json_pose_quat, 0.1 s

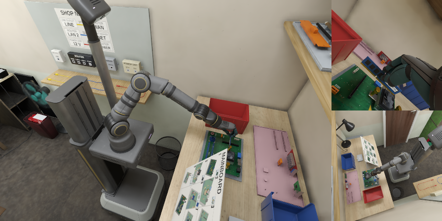R 623 158 131, 34 5 -94, 94 -1 34, 0, tips 13 35 103, 20 45 105, 5 45 105. Base. Camera 498 -459 839, -25 68 -69, 95 32 -3
{"arm": {"position": [0.623, 0.158, 0.131], "rotation": [0.105, 0.697, 0.696, 0.141], "gripper": 0.000, "thumb": [0.013, 0.035, 0.103], "index": [0.020, 0.045, 0.105], "middle": [0.005, 0.045, 0.105]}, "base": [0.000, 0.000, 0.000]}

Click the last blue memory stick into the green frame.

{"arm": {"position": [0.620, 0.155, 0.129], "rotation": [0.104, 0.697, 0.696, 0.139], "thumb": [0.018, 0.071, 0.078], "index": [0.015, 0.024, 0.093], "middle": [0.003, 0.024, 0.091]}}
